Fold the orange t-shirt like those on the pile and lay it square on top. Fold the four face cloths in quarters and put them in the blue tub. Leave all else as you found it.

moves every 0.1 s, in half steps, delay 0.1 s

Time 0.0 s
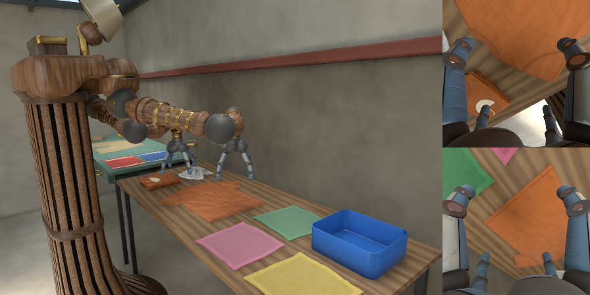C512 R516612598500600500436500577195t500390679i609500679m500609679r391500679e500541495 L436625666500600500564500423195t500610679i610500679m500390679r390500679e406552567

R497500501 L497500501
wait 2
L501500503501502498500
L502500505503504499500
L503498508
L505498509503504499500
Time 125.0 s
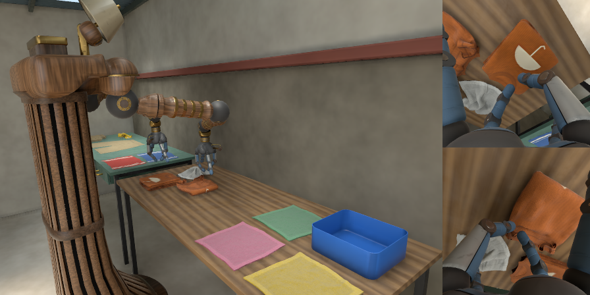C512 R474637697500600500403500477012t500484679i646500657m500516679r354500657e498537600 L395620709501600500417501445016t500518679i646500657m500482679r354500658e308508748

R489502486500526500500e504500493 L450486556502508501500
R487504485500526500500e503500495 L452488557499510502500
R487504485500526500500e503502495 L452488557499510502500
R486504484500526500500e503504495 L452488557502508501500
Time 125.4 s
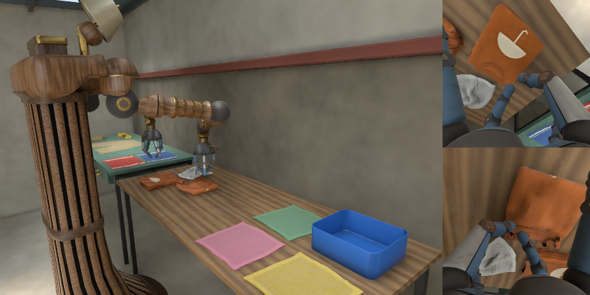C512 R472638694500600500400500497012t500484679i646500657m500516679r354500657e499538598 L384617722500600500413500451016t500518679i646500657m500482679r354500658e293502743

R485504486500526500500e502504496 L451486554502508501500
R486504484500526500500e502504496 L452486552500510500500
R486506484500526500500 L450488549500512500500
R486506484500526500500 L449488546502510501500e454482475
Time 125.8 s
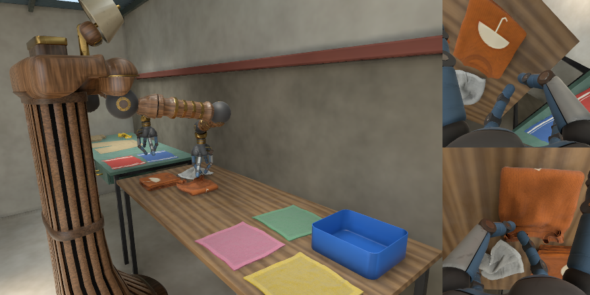C512 R468639692500600500401500517012t500484679i646500657m500516679r354500657e500538597 L374614734500600500410500457016t500518679i646500657m500482679r354500658e281497738

R486506484499526502500 L447488541502510501500e457480475
R487506485500526500500 L444488537502512501500e458482473
R486506487500524500500 L442488536502510501500e454486471
R486506489500522500500 L441488534500510500500e455488469
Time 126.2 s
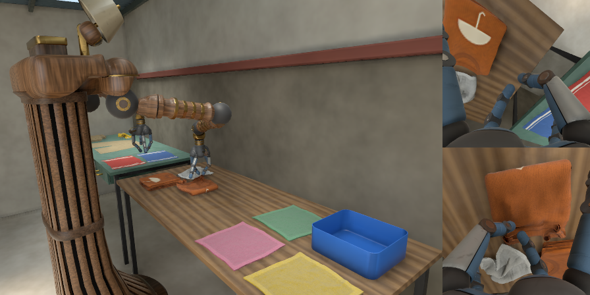C512 R466640689500600500407500537012t500484679i646500657m500516679r354500657e500540595 L362612744500600500406500466016t500518679i646500657m500482679r354500658e270493732

R488508488500522500500 L441490529500510500500e455488469
R488510488500524500500 L440490527502510501500e459490469
R490510488500522500500 L441490525502508501500e464488469
R490514488500520500500 L442492523500508500500
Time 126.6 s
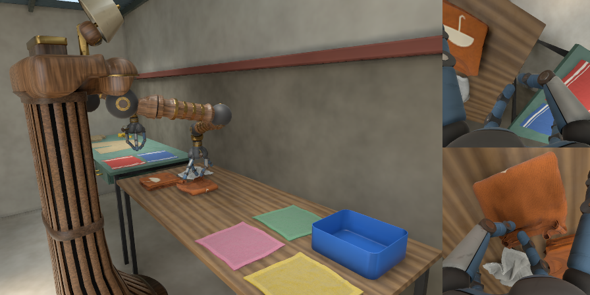C512 R463641687500600500415500553012t500484679i646500657m500516679r354500657e501541594 L349609751500600500404501473016t500518679i646500657m500482679r354500658e260491724

R491514491500520500500 L444492519500508500500
R491516491500520500500 L445492518502508501500
R491518491500518500500 L447492517501508503500
R492518489500518500500 L448492515499508502500e476492475
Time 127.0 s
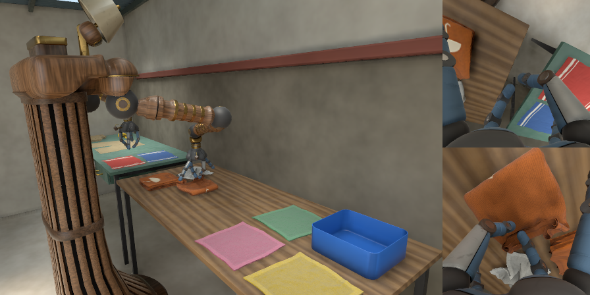C512 R461644685500600500424500565012t500484679i646500657m500516679r354500657e500544593 L337607756501600500402501479016t500518679i646500657m500482679r354500658e252490717

R493516492500516500500 L454494513500508500500e478492476
R493514492500514500500 L456494512500506500500e479496479
R491514491500514500500 L460496509500506500500e481498480
R493514492502514501500 L463496508502506501500
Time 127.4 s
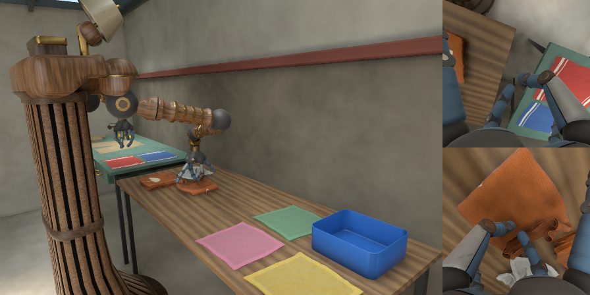C512 R459648684500600500433500574012t500484679i646500657m500516679r354500657e500547593 L326606760500600500401500485016t500518679i646500657m500482679r354500658e246488711

R495514493502512501500 L466496506502504501500
R495510496500508500500 L472494507500504500500
R497506496500504500500 L483498503
hold
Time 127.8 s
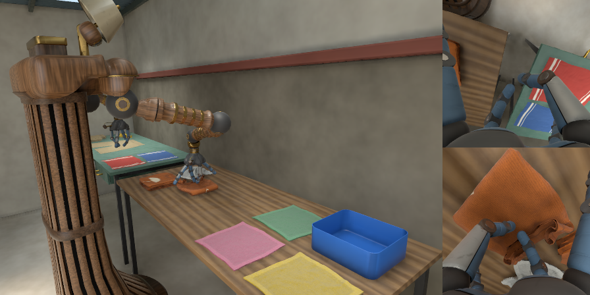C512 R458651683500600500440500580012t500484679i646500657m500516679r354500657e499550592 L319605762501600500401501489016t500518679i646500657m500482679r354500658e243488707

R499500497
Re500492504
R499500497
hold
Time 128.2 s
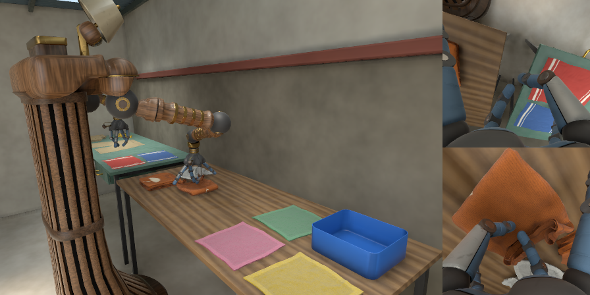C512 R458651682500600500440500580012t500484679i646500657m500516679r354500657e499550592 L318605762500600500401500489016t500518679i646500657m500482679r354500658e242488707

hold
hold
L502498496
R502500496
hold
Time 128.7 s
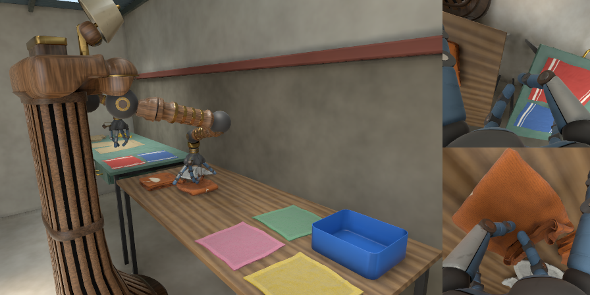C512 R458651682500600500440500580012t500484679i646500657m500516679r354500657e499549592 L318605762500600500401500489016t500518679i646500657m500482679r354500658e243488707

hold
hold
R499504497
R499508497
R501512498
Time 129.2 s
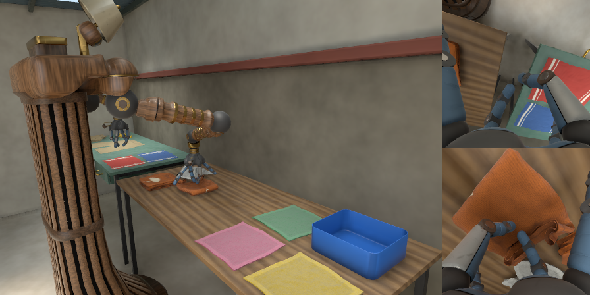C512 R458651682500600500440500580012t500484679i646500657m500516679r354500657e500549592 L318605762500600500401500489016t500518679i646500657m500482679r354500658e243488707

R501514498
R499516497
R499516497
R499516497
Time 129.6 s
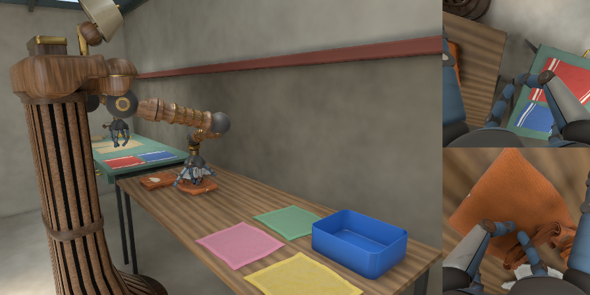C512 R458654682500600500440500580012t500484679i646500657m500516679r354500657e499551592 L318605762500600500401500489016t500518679i646500657m500482679r354500658e243488707

R499514497
R501512498
R501510498
hold
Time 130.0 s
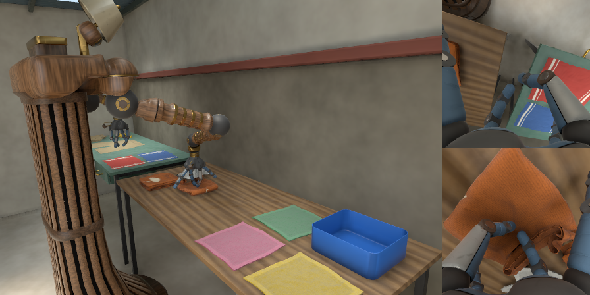C512 R458657682500600500440500580012t500484679i646500657m500516679r354500657e498553592 L318605762500600500401500489016t500518679i646500657m500482679r354500658e243488707

hold
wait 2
R504502493
R507502486
R511502481
